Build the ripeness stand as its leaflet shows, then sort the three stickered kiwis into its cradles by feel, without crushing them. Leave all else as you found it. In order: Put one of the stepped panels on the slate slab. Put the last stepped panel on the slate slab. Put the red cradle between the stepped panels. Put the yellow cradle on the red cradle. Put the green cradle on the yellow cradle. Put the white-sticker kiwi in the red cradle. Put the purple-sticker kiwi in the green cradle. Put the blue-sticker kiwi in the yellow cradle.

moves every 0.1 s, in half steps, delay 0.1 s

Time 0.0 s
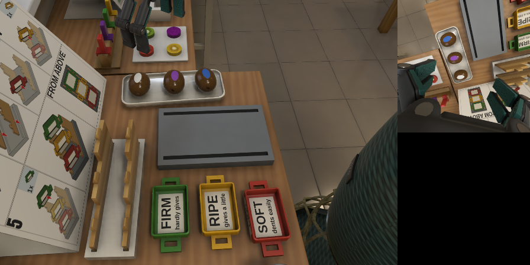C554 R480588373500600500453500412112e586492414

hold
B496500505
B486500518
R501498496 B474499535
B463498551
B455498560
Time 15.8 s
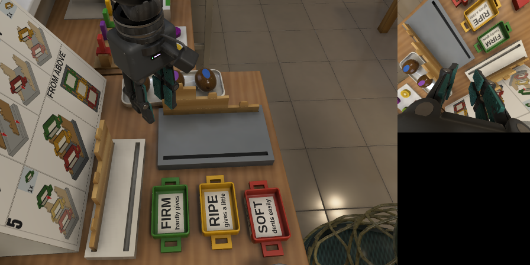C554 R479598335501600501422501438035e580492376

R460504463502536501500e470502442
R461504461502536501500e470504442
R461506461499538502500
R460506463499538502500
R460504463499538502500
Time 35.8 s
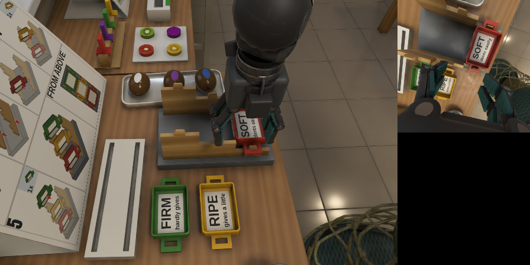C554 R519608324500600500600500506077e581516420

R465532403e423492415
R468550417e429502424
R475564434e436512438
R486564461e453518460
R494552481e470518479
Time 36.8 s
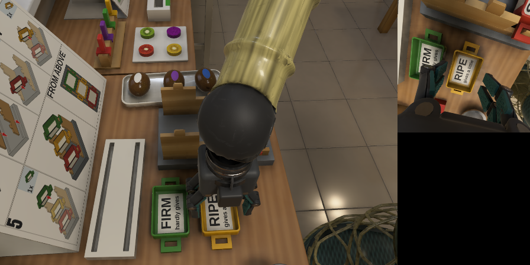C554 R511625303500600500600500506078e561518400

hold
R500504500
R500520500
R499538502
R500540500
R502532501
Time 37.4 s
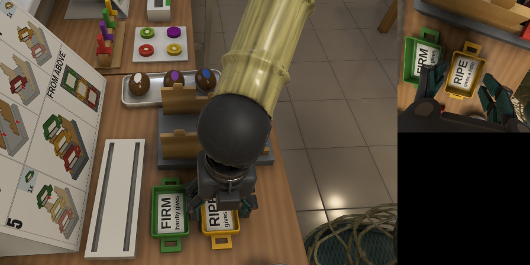C554 R511631304500600500600500506078e558520399

R502518501
R500508500
hold
hold
R500500500500500500484
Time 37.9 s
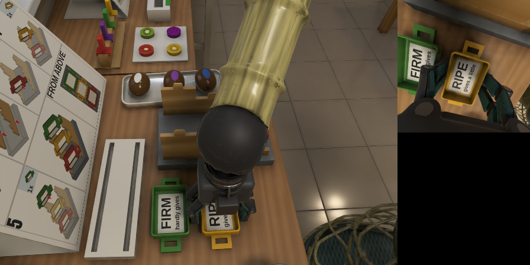C554 R511634304500600500600500506078e558521399

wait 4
R501500498500500500494
hold
hold
R500500500
R500496500
R500478500e508498510
R500454500e517492514
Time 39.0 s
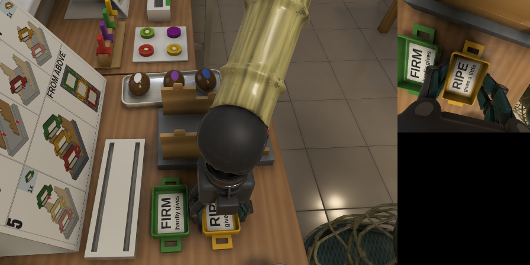C554 R511633304500600500600500506067e558521399

R499426504e531480519
R500406510e541472521
R500398522e548472529
R496406537e550480537
R497428557e547494548
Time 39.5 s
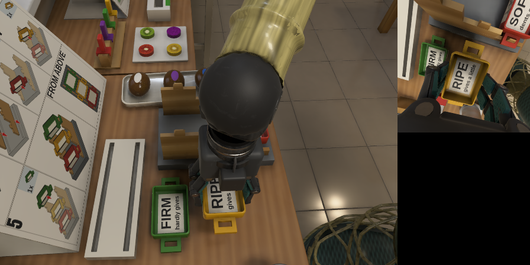C554 R511611307499600500600501506067e569515407

R497452574
R495466591
R493474600e553520571
R495480601500500500500e550528572
R496490597e546528564
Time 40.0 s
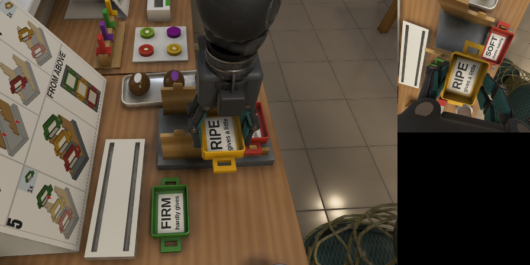C554 R510600327500600499600500507067e581517421

R498518577e530528548
R497548554e512530532
R497560529e497526518
R499550512e491518509
R502528501
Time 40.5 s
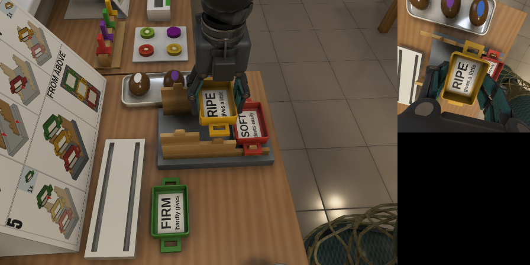C554 R509608346500600499600500507067e587526433

R500512500
hold
hold
R501498498
hold
hold
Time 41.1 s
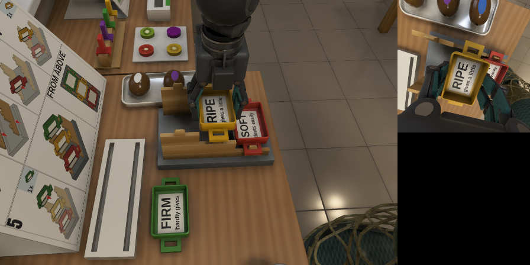C554 R509611346500600499600500507067e587526434

hold
R500502500
R501506498
R501510498
R501512498
R501510498
R501510498
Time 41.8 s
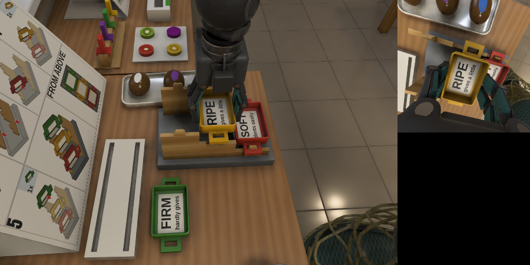C554 R510613346500600499600500507067e586527433

R501510498
R500512500
R500510500
R500506500
R500502500500500500514
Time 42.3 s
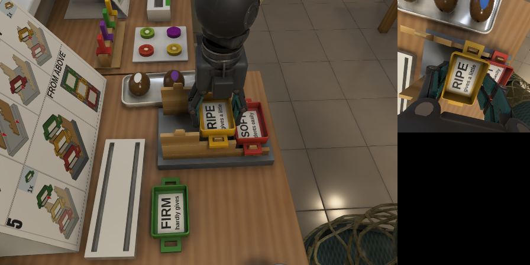C554 R510616346500600500600500507067e585527433

hold
hold
hold
hold
hold
R501480498
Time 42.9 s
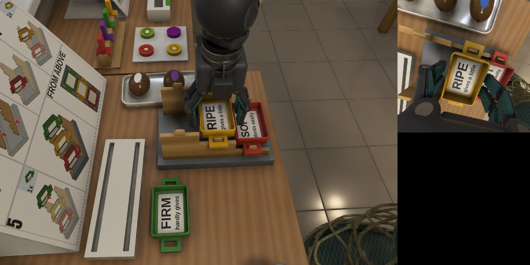C554 R510616346500600499600500507081e585528433

R500460497e508490499
R495442487e505482489
R487436474e497476476
R477448452e477472460
R471468433e457474446
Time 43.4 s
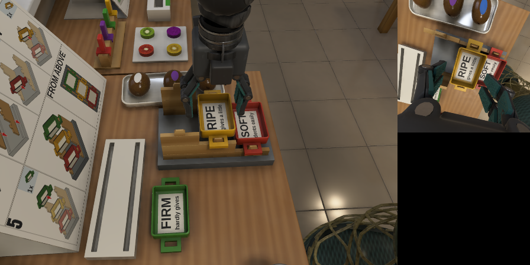C554 R507603340500600499600500507081e584522429

R463492420e444478434
R459510415e435486428
R459522413e434492427
R460530414e434498427
R462540418e436506431
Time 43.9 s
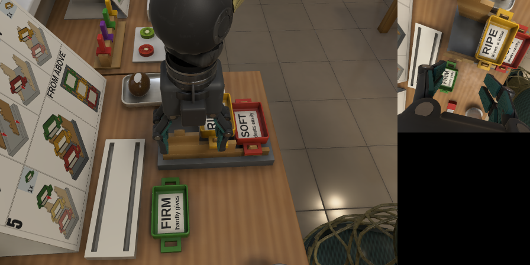C554 R497604320500600500600500507081e571519413

R463550423e438512432
R468562434e442520440
R477570450e449526455
R486562471e465524473
R494546488e479516488
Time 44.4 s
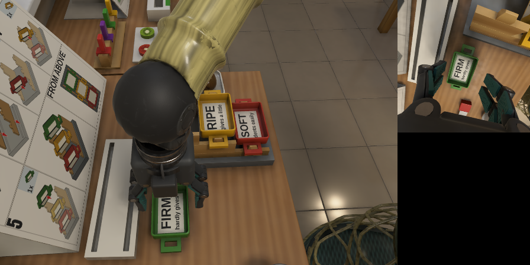C554 R489620303501600500600499507081e555522396

R500526497e490510498
R501512498e496504499
Re500502500
R500500500
hold
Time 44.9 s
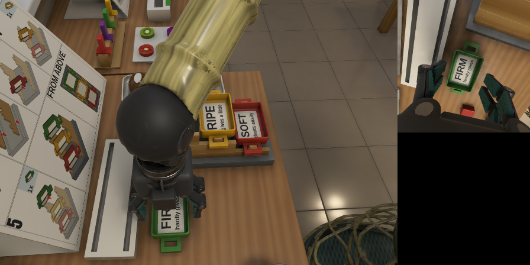C554 R488625302500600500600500507081e552525394

hold
R500520500
R500540503
R500544503
R500534500e487516498
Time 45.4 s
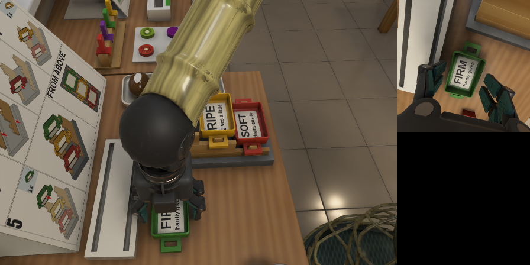C554 R488631302500600499600500506081e550527394

R501520498e491512499
R500510500e496504499
Re498500499
hold
R501500498500500500481
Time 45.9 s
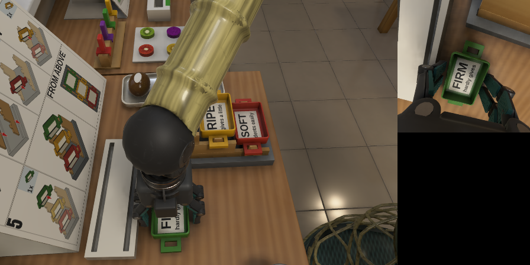C554 R488634302500600500600500507081e549528394

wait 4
R500500500500500500494
hold
hold
R500478500
R500452500
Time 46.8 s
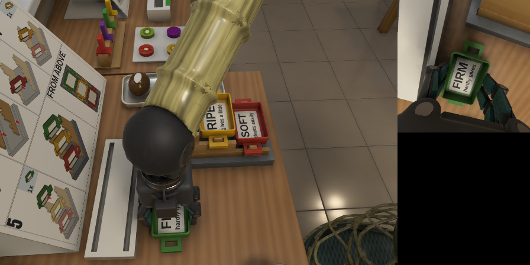C554 R488634302500600500600500507067e549528394

R502424501e524476507
R500406503e529472511
R499396509e534468511
R501398513e534470514
R504414522e532478517
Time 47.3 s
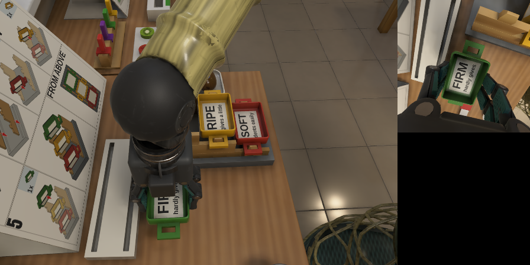C554 R488611304500600499600500507067e558520397

R502436536
R502464560
R506488579
R507500595e538518571
R507500602e541524575
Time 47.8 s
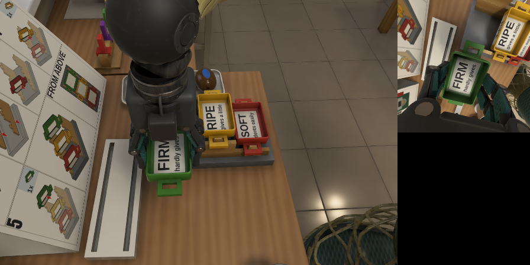C554 R490599316500600499600500507067e566518406

R507502602501500498500e543522571
R509502596e541520563
R506510572
R502518543
R500514517
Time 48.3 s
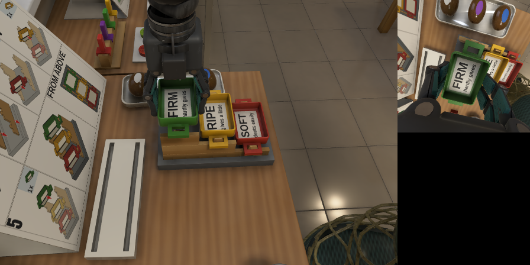C554 R492601343500600499600500507067e577525425

R501506506
R500500503500500500500
hold
hold
hold
